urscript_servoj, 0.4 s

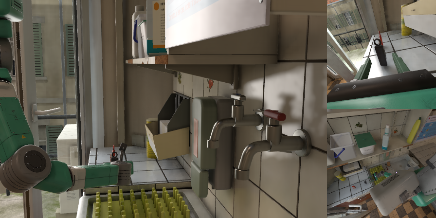R joints 152 36 -109 90 122 -47 83, 272 -374 81, 98 2 -17, 3 -100 0, 60. Torso joints 268. Base. Camera -1055 -336 493, 98 -17 -14, -17 -99 0
servoj([2.6566, 0.6329, -1.9097, 1.5685, 2.1242, -0.8202, 1.4551])
rq_move(115)
set_torso([0.268])
set_base([0.000, 0.000, 0.0000])

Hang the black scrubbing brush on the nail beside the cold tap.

servoj([2.5454, 0.5422, -1.8658, 1.4887, 2.0842, -0.7466, 1.4279])
